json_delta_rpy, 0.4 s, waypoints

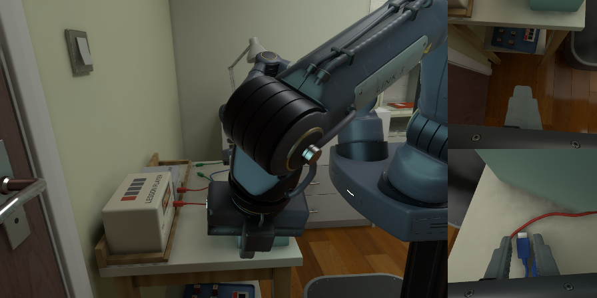R 451 -49 785, -14 24 -96, 87 49 -1, 26. L 489 426 913, 9 -43 -90, -100 -1 -9, 0. Base. Camera 513 771 1176, 0 -95 -31, -100 1 -5

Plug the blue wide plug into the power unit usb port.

{"right": {"position": {"x": 2.2, "y": -4.2, "z": -17.6}, "rotation": {"roll": 0.1, "pitch": 0.0, "yaw": -0.1}}, "left": {"position": {"x": 0.0, "y": -0.1, "z": 0.1}}, "base": {"forward": 0.1, "left": 0.0, "turn_left": 0.0}}
